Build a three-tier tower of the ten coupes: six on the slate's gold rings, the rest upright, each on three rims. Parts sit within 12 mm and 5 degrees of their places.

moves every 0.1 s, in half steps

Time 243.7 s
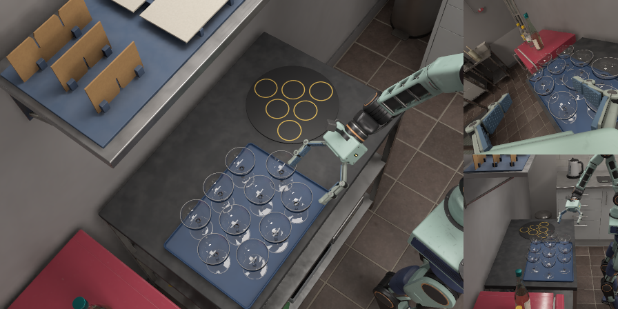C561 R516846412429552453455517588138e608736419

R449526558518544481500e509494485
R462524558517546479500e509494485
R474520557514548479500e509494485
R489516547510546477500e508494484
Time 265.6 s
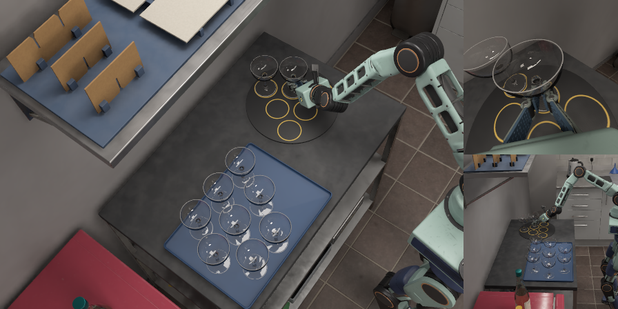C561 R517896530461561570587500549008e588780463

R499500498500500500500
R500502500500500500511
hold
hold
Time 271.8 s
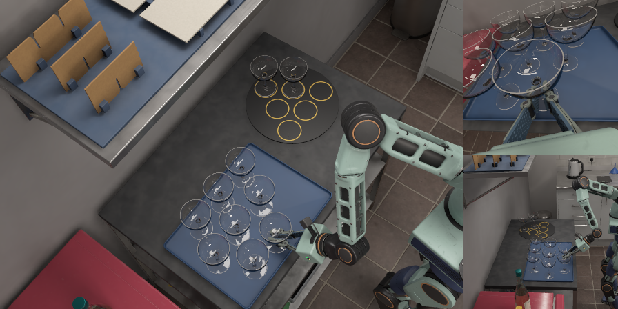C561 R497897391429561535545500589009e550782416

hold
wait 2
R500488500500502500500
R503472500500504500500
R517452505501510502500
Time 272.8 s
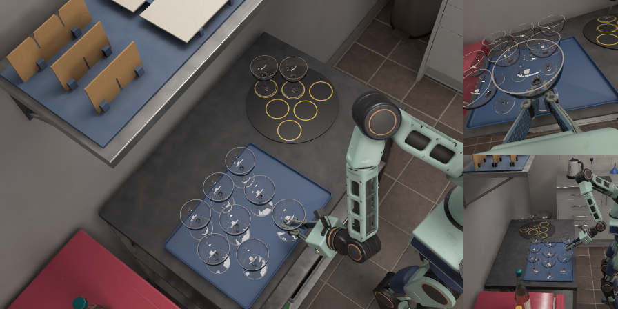C561 R509884398437561548561500580009e557770416

R558490592502526499500
R541498603502524499500
R526502610500520500500
R509502611500516500500e539488558
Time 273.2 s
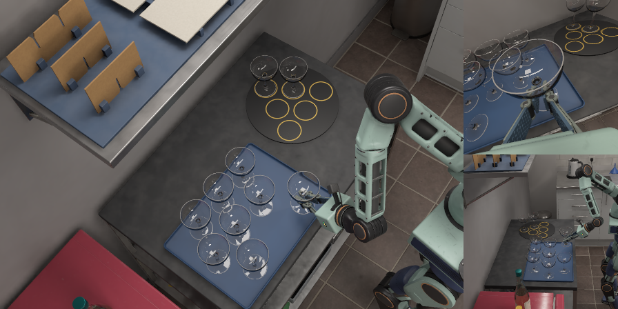C561 R518883419446561558573500568009e564766425

R496500611500512500500e542490556
R486500611500510500500e543490547
R482502606500508500500e539494543
R480502606500508500500
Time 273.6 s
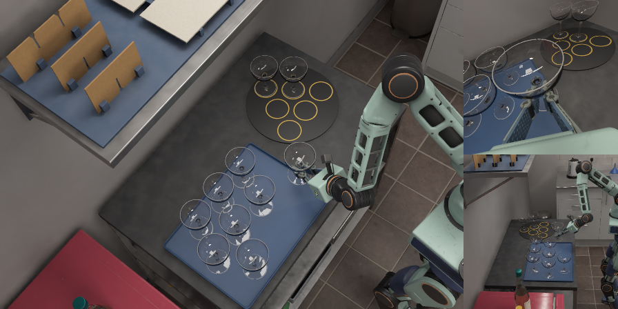C561 R516884444451562562579500562008e573764436

R475500607501506502500
R474500605501506502500
R474504605500506500500
R472504606500504500500
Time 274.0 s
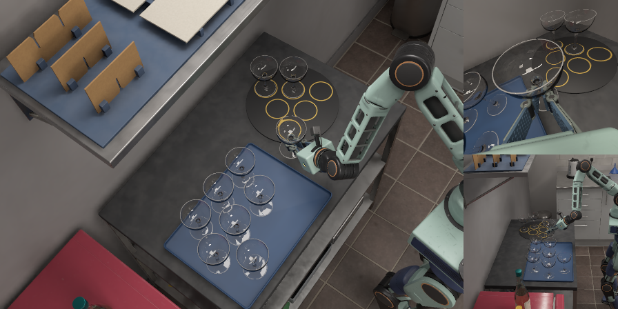C561 R511884468455561565582500558008e579764444

R471504605501504502500
R473508604501504502500
R470508601500504500500
R475508587500504500500
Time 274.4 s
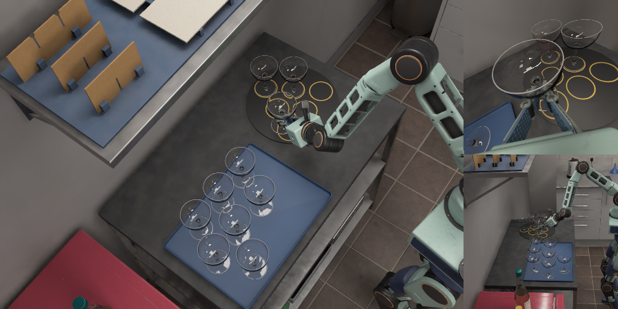C561 R505886491457561566584499555008e582769451

R478508569
R486506547501502502500
R491502527
R496502511
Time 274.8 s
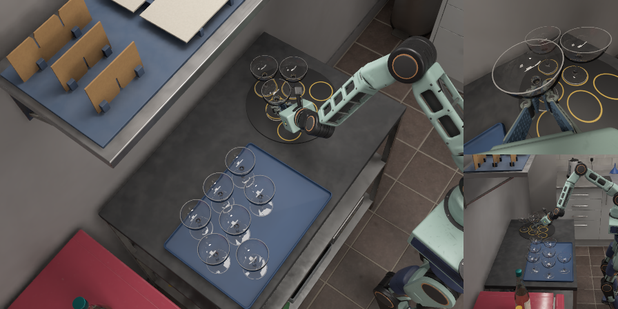C561 R501887503458561567585500553008e582773454

hold
hold
hold
hold
R501502507
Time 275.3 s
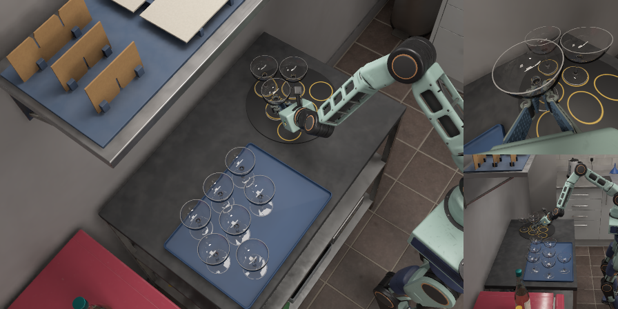C561 R501888503458561567585500553008e582773454

R501506514
R502514524
R502520529500502500500
R503524526
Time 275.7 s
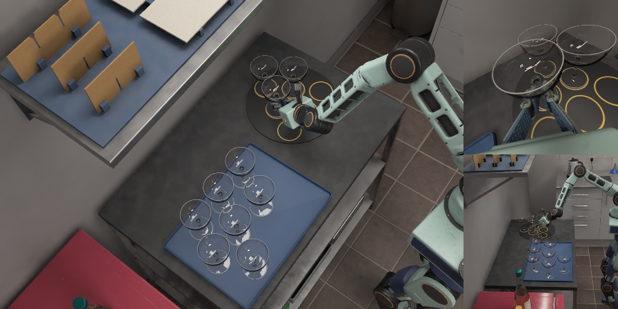C561 R502891509459561568585500553008e582776457

R502522519
R500520510
R499516506
R501512502
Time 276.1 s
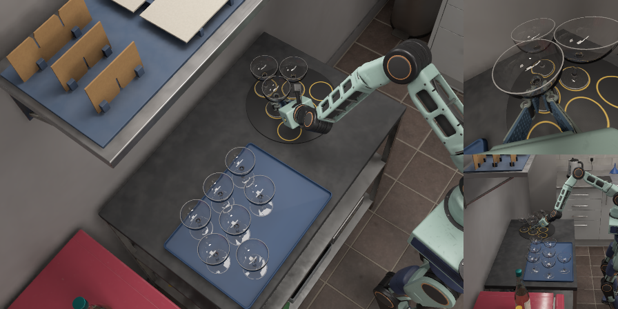C561 R502896511458561567585500553008e581780459

R502508499
hold
hold
R500502500500500500510
hold
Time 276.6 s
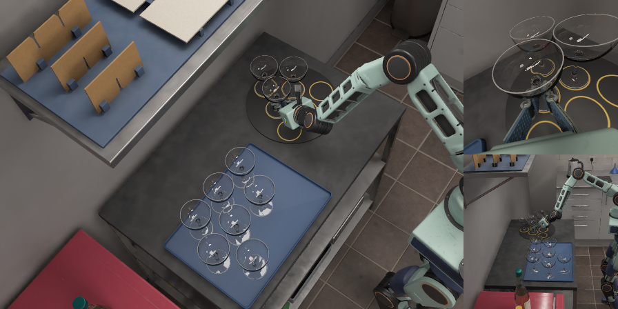C561 R502896511458561567585500553009e581781459

hold
hold
R503498495500500500521
R509496485
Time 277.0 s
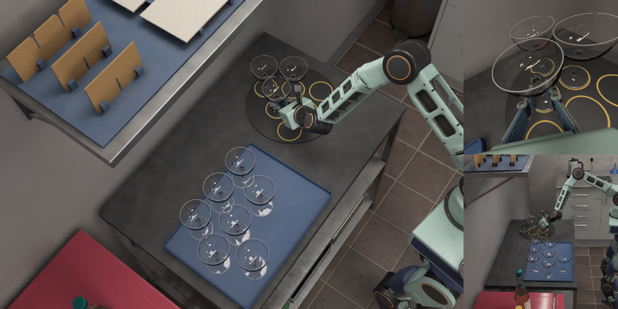C561 R502896510458561567585500553024e581781459

R519490469
R533484448
R542482428500498500500
R542482415500494500500
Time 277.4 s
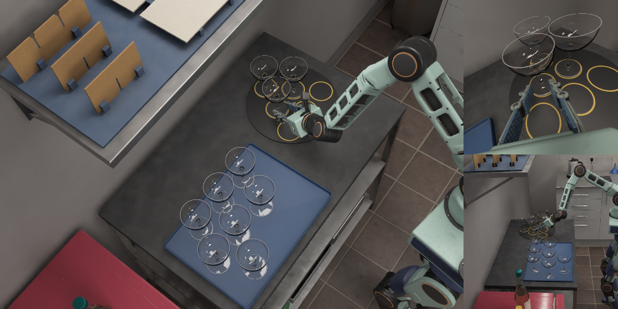C561 R509893500458561567585500553040e584775457

R533484404500490500500
R524488399499490498500
R516494395499490498500
R512498393500490500500
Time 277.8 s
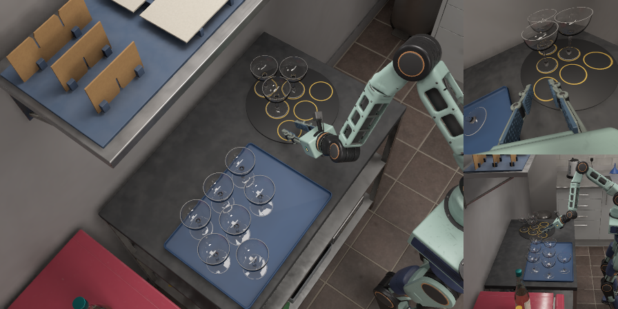C561 R514890478453561564580500560040e583770453

R509500393500490500500
R506500393500490500500
R505500394500488500500e460502466
R503502392499488498500
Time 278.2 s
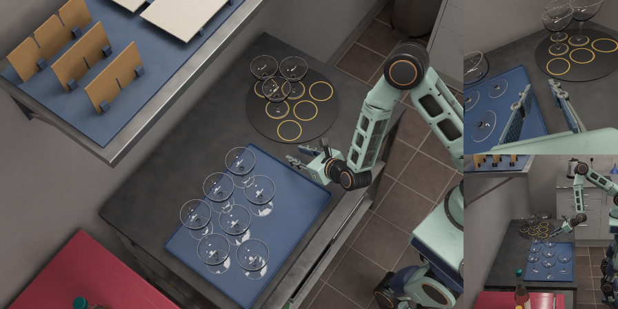C561 R516890454447561559575500566040e576770447

R502500396500488500500
R502502396500488500500
R495500394500484500500
R488498395500478500500
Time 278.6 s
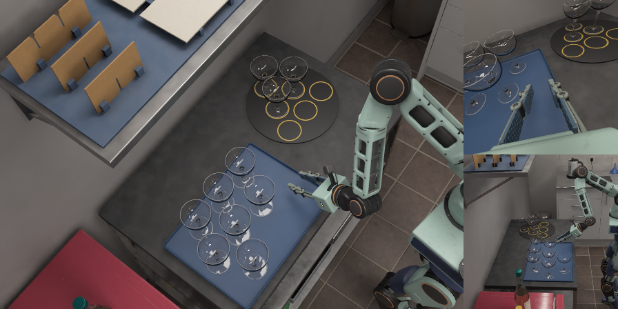C561 R516890431442561554568500573040e566773438

R482498410500476500500
R476498432500476500500
R473500457499480498500
R480500478499486498500
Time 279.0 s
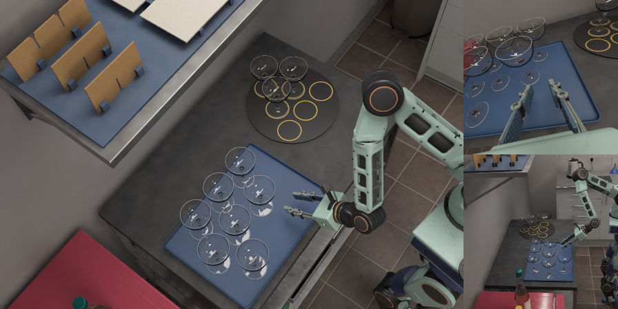C561 R511890415434561543555500584040e562773433

R488500492
hold
hold
hold
